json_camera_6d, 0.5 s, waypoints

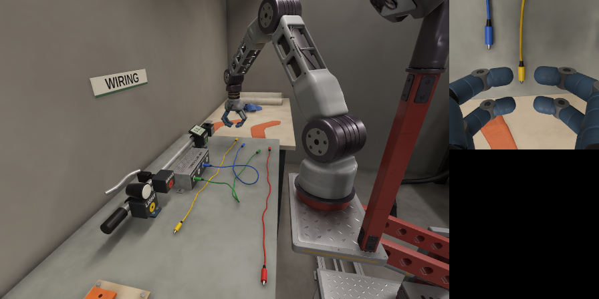R 52 -122 1151, 3 91 41, -96 -9 27, 20, tips 18 -18 131, 18 18 131, -18 18 131, -18 -18 131. Base. Camera 469, -3 -91 -42
{"arm": {"position": [0.052, -0.122, 1.151], "rotation": [-0.280, 0.407, -0.870, -0.960, -0.087, 0.268], "gripper": 0.020, "thumb": [0.018, -0.018, 0.131], "index": [0.018, 0.018, 0.131], "middle": [-0.018, 0.018, 0.131], "ring": [-0.018, -0.018, 0.131]}, "base": [0.000, 0.000, 0.000]}

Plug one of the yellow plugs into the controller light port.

{"arm": {"position": [0.059, -0.035, 1.190], "rotation": [-0.308, 0.402, -0.862, -0.951, -0.099, 0.294], "gripper": 0.022, "thumb": [0.018, -0.019, 0.131], "index": [0.018, 0.019, 0.131], "middle": [-0.018, 0.019, 0.131], "ring": [-0.018, -0.019, 0.131]}, "base": [0.000, 0.000, 0.000]}
